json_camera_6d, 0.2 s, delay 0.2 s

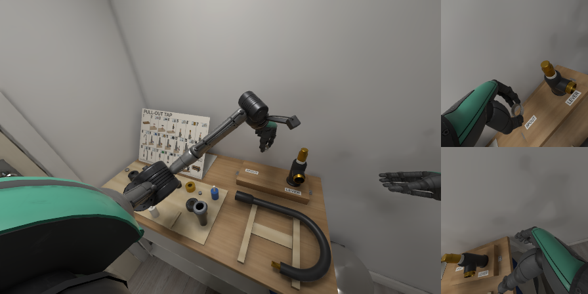R 502 105 437, -74 20 64, 63 -11 77, 96, tips 15 -12 123, 21 106 124, 4 106 125, -13 107 122, -28 104 102. L 170 -4 555, 6 77 63, -61 53 -59, 23, tips 15 -26 124, 24 -63 126, 6 -64 125, -10 -43 56, -22 -41 51. Base. Head 32 31. Camera 1339, -5 -81 -59
{"right": {"position": [0.502, 0.105, 0.437], "rotation": [-0.228, -0.973, 0.046, 0.630, -0.111, 0.769], "gripper": 0.096, "thumb": [0.015, -0.012, 0.123], "index": [0.021, 0.106, 0.124], "middle": [0.004, 0.106, 0.125], "ring": [-0.013, 0.107, 0.122], "little": [-0.028, 0.104, 0.102]}, "left": {"position": [0.170, -0.004, 0.555], "rotation": [0.790, 0.353, -0.501, -0.611, 0.528, -0.590], "gripper": 0.023, "thumb": [0.015, -0.026, 0.124], "index": [0.024, -0.063, 0.126], "middle": [0.006, -0.064, 0.125], "ring": [-0.010, -0.043, 0.056], "little": [-0.022, -0.041, 0.051]}, "base": [0.000, 0.000, 0.000], "head": [0.566, 0.547]}

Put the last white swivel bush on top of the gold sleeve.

{"right": {"position": [0.502, 0.105, 0.437], "rotation": [-0.227, -0.973, 0.046, 0.630, -0.111, 0.769], "gripper": 0.096, "thumb": [0.015, -0.012, 0.123], "index": [0.021, 0.106, 0.124], "middle": [0.004, 0.106, 0.125], "ring": [-0.013, 0.107, 0.122], "little": [-0.028, 0.104, 0.102]}, "left": {"position": [0.263, -0.018, 0.520], "rotation": [0.649, 0.431, -0.627, -0.759, 0.430, -0.490], "gripper": 0.008, "thumb": [0.016, -0.041, 0.120], "index": [0.023, -0.055, 0.123], "middle": [0.006, -0.058, 0.123], "ring": [-0.010, -0.043, 0.056], "little": [-0.021, -0.041, 0.051]}, "base": [0.000, 0.000, 0.000], "head": [0.566, 0.547]}
